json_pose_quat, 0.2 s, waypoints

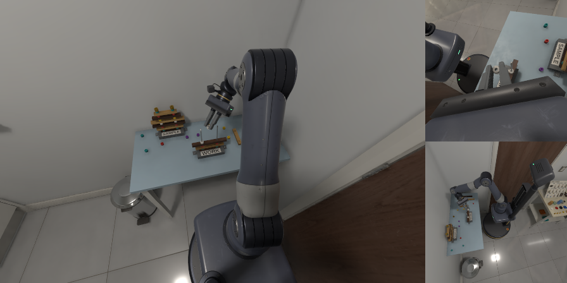R 470 35 225, -40 59 -70, 83 56 0, 16. Base. Head -14 53. Camera 13 135 719, 59 -15 -79, -25 -97 0
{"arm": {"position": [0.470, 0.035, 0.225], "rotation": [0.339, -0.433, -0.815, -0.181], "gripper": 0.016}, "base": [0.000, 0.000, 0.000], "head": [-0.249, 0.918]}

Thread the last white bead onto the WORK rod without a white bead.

{"arm": {"position": [0.477, 0.019, 0.228], "rotation": [0.322, -0.495, -0.780, -0.208], "gripper": 0.000}}
